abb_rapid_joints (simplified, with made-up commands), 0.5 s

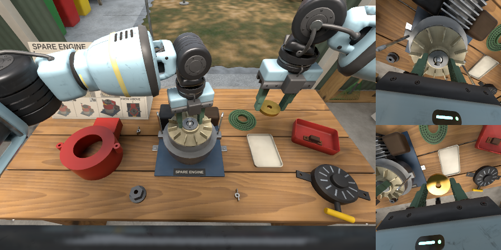R joints 119 45 -84 104 -84 99 -119, 490 -220 236, -1 -1 -100, -1 -100 1, 55. L joints 113 11 -89 87 89 -91 91, 492 -6 164, 0 0 -100, 26 -97 0, 51. Torso joints 424. Base. Head 0 52. Camera 180 0 546, 62 0 -79, 0 -100 0
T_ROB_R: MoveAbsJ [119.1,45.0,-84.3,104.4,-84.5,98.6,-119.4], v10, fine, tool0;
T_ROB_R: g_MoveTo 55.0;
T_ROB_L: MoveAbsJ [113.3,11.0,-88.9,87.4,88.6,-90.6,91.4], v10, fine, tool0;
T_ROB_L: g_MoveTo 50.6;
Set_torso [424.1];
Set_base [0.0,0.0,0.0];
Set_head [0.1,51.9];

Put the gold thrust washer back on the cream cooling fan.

T_ROB_R: MoveAbsJ [119.2,44.8,-84.2,104.1,-84.4,98.7,-119.6], v10, fine, tool0;
T_ROB_R: g_MoveTo 39.2;
T_ROB_L: MoveAbsJ [112.5,10.9,-89.1,86.9,87.9,-90.2,90.9], v20, fine, tool0;
